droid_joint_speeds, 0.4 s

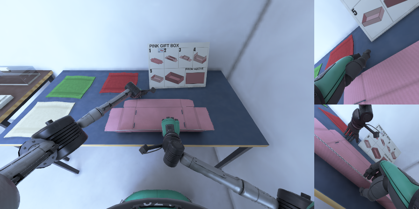R joints 15 30 -61 118 149 75 -116, 415 -50 51, 37 -10 -92, 93 7 37, 30, tips 16 24 125, 21 69 126, 4 69 125, -12 70 121, -27 72 109. L joints 55 13 -59 51 21 -53 48, 655 116 -1, -1 1 -100, -99 -10 0, 0, tips 64 -96 79, 23 -80 105, 5 -84 111, -13 -78 105, -32 -69 91. Torso joints 301. Base. Head 0 44. Camera 111 0 575, 67 0 -74, 0 -100 0

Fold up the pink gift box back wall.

[0.02, 0.01, 0.03, 0.19, 0.06, 0.14, -0.12, 0.69, 0.000, 0.000, 0.000, 0.000, 0.000, 0.000, 0.000, 0.000, 0.000, 0.000, 0.000, 0.000, 0.000, 0.000, 0.000, 0.00, 0.00, 0.00, 0.00, 0.00, 0.00, 0.00, 1.00, 0.000, 0.000, 0.000, 0.000, 0.000, 0.000, 0.000, 0.000, 0.000, 0.000, 0.000, 0.000, 0.000, 0.000, 0.000, 0.000, 0.000, 0.000, 0.000, 0.00, 0.00]
